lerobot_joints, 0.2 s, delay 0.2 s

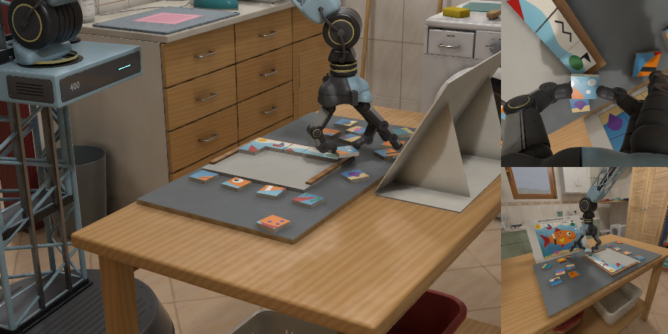R joints 0 47 12 90 -11 42 -26, 798 108 57, 2 3 -100, 74 67 4, 39, tips 0 -33 158, 30 115 165, 0 30 160, -30 114 165. Torso joints 493. Camera 1407 -1544 667, -43 83 -35, 89 45 -3
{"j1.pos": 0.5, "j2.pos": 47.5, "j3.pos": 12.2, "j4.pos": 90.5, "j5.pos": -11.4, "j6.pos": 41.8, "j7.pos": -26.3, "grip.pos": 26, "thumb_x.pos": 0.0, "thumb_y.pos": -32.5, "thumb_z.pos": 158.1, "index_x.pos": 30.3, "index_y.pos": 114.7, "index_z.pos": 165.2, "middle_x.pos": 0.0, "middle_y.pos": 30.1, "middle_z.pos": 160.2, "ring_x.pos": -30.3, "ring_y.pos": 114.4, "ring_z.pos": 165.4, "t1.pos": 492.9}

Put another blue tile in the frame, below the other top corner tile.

{"j1.pos": -6.6, "j2.pos": 43.2, "j3.pos": 0.7, "j4.pos": 98.1, "j5.pos": -1.3, "j6.pos": 36.6, "j7.pos": 7.0, "grip.pos": 16, "thumb_x.pos": 0.0, "thumb_y.pos": -30.4, "thumb_z.pos": 157.4, "index_x.pos": 30.3, "index_y.pos": 115.1, "index_z.pos": 164.8, "middle_x.pos": 0.0, "middle_y.pos": 27.4, "middle_z.pos": 159.3, "ring_x.pos": -30.3, "ring_y.pos": 114.1, "ring_z.pos": 165.6, "t1.pos": 492.9}
